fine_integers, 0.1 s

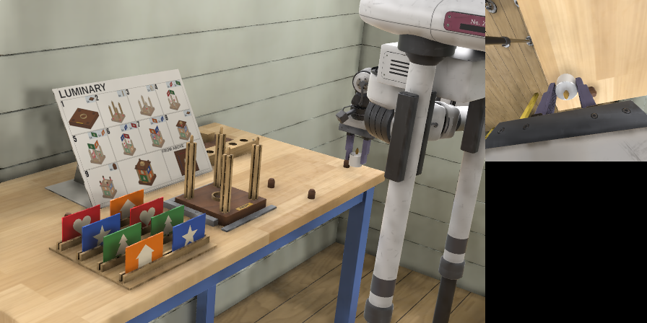R 509 -278 897, 1 0 -100, 99 12 1, 37. Base. Camera -516 1288 1509, 64 -69 -33, -71 -70 7
50913,-27847,89747,20759,23507,50,3693,0,0,0

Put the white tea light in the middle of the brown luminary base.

51611,-24694,92336,20766,23510,43,3404,-4,2,-1
